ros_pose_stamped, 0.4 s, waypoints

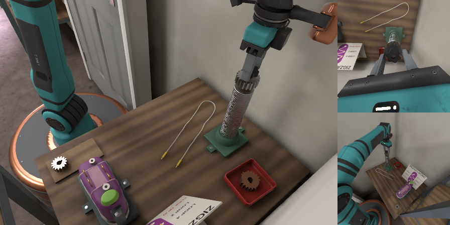R 631 305 1030, 0 -1 -100, -13 99 -1, 47. Camera 803 -137 1373, -46 46 -76, 69 72 2
pose: {position: {x: 0.6310, y: 0.3050, z: 1.0302}, orientation: {x: 0.066, y: -0.998, z: 0.003, w: 0.000}}
gripper: {position: 0.0469}

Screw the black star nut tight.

pose: {position: {x: 0.6311, y: 0.3041, z: 1.0303}, orientation: {x: 0.086, y: -0.996, z: -0.001, w: 0.000}}
gripper: {position: 0.0000}
